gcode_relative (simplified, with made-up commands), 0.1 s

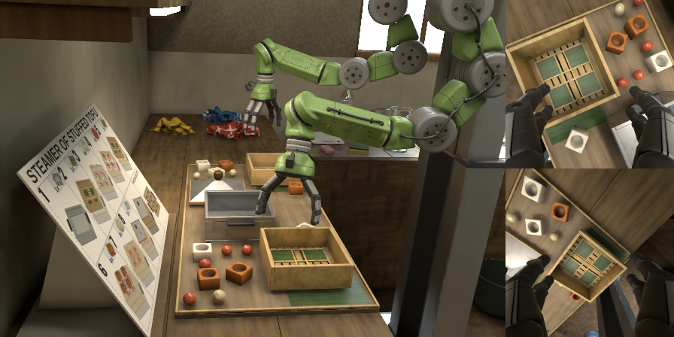R 423 -362 973, 0 0 -100, -76 -65 0, 118, tips 18 -67 147, 18 67 147, -18 67 147, -18 -67 147. L 434 232 903, 15 33 -93, 91 -42 0, 118, tips 18 67 147, 18 -67 147, -18 -67 147, -18 67 147. Base. Camera 643 1201 1369, -11 -93 -34, -99 11 4

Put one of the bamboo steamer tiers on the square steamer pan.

T1 G91 G1 X0.0 Y0.0 Z0.0 A0.0 B0.0 C4.7 S118.0
T2 G91 G1 X-4.3 Y10.6 Z-2.3 A0.0 B-0.1 C4.0 S118.2
